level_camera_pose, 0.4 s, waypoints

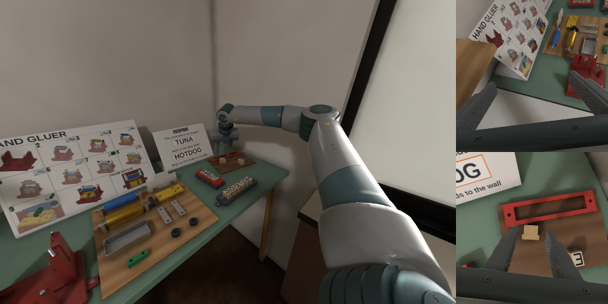R -27 371 761, -9 91 39, 98 0 22, 48. L -634 111 120, 23 67 70, 93 7 -37, 128. Base. Head -38 25. Camera 435, 0 43 90, 100 0 0
R493593440491591539598500522048 L342528280523567570593507463128 B500500500 E500500

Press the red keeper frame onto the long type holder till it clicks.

R493593440489592537596500528048 L341528280523567571593507463128
